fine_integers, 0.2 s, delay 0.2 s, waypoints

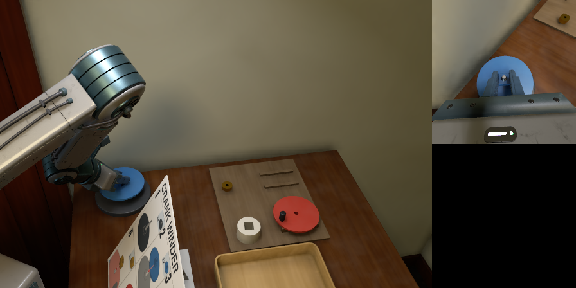R 545 -57 73, 67 -20 -71, -28 -96 1, 21. Base. Camera -153 -577 924, 71 26 -65, 37 -93 3
54515,-5658,7280,27765,-3870,11395,2146,0,0,0

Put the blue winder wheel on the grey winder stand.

54477,-5648,6902,27745,-3951,11429,45,3,0,5
